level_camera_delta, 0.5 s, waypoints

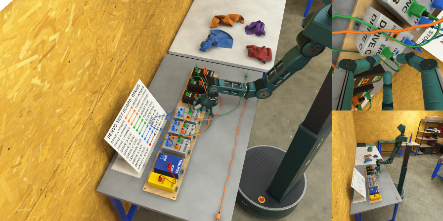R 105 1430 1156, -60 77 21, -74 -63 23, 35, tips 0 -23 152, 24 14 152, -23 13 153. Base. Camera 1556, -4 78 62, 100 5 0

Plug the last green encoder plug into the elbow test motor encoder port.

R502494499500500500498t500500500i497499500m501499500 B500500500
